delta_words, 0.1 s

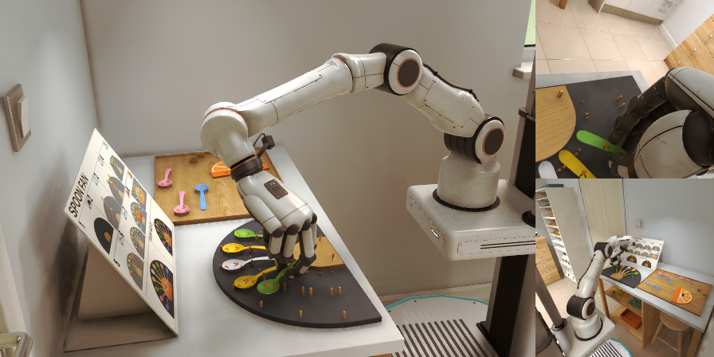R 28 572 909, -1 100 0, 78 1 -62, 7, tips 22 52 177, 34 80 178, 9 80 178, -15 61 79, -31 59 72. Base. Camera 627, -1 39 92, 100 2 0

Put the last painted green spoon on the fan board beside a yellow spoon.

R down 3 ccw 1 close 7t501511496i499495498m500495498r500500500l501499500 B500500500
